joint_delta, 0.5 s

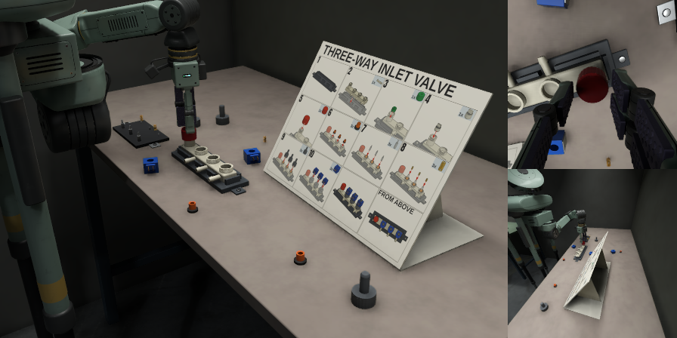R joints -88 98 64 138 65 101 145, 502 87 940, 0 1 -100, 33 94 1, 38. Torso joints 618. Base. Camera -29 -991 1391, 49 75 -44, 83 -56 -2

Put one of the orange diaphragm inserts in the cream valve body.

R617562570332529474449488 T501 B500500500
